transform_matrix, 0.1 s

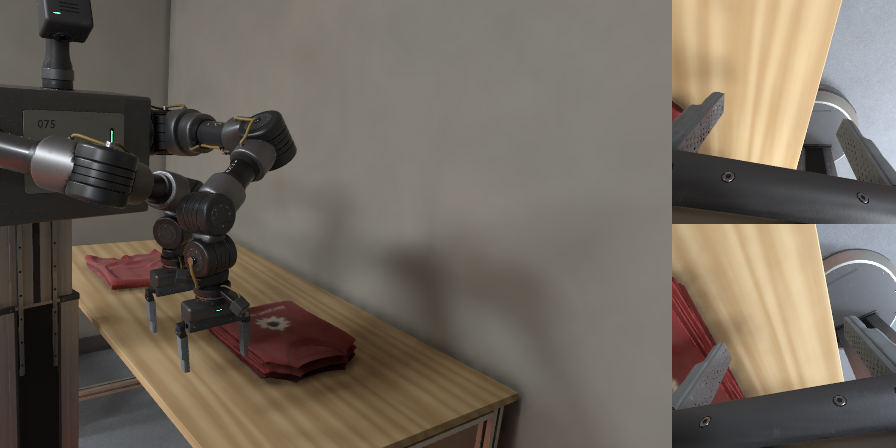R 330 134 153, 3 9 -100, -29 -95 -9, 110. L 515 81 152, 3 10 -99, -28 -95 -10, 110. Base. Camera 1318 -603 665, -60 77 -22, 77 63 10
right matrix: 0.958 -0.287 0.026 0.330 -0.288 -0.954 0.088 0.134 0.000 -0.092 -0.996 0.153; gripper: 0.110
left matrix: 0.958 -0.285 0.027 0.515 -0.286 -0.953 0.098 0.081 -0.002 -0.101 -0.995 0.152; gripper: 0.110
base: 0.000 0.000 0.000

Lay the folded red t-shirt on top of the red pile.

right matrix: 0.958 -0.287 0.027 0.330 -0.288 -0.954 0.088 0.135 0.000 -0.092 -0.996 0.153
left matrix: 0.958 -0.285 0.027 0.515 -0.286 -0.953 0.097 0.082 -0.002 -0.101 -0.995 0.151
base: 0.000 0.000 0.118
